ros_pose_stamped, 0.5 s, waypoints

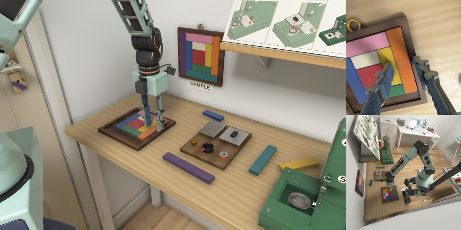R 431 253 801, 0 1 -100, 46 -89 -1, 42. Base. Camera 202 -432 1248, 35 79 -51, 91 -42 -3
pose: {position: {x: 0.4307, y: 0.2531, z: 0.8010}, orientation: {x: -0.972, y: -0.237, z: -0.003, w: 0.006}}
gripper: {position: 0.0420}
base: {forward: 0.0000, left: 0.0000, turn_left: 0.000}

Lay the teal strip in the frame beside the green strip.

pose: {position: {x: 0.4399, y: 0.2404, z: 0.8414}, orientation: {x: -0.972, y: -0.236, z: -0.006, w: 0.005}}
base: {forward: 0.0001, left: -0.0001, turn_left: 0.000}
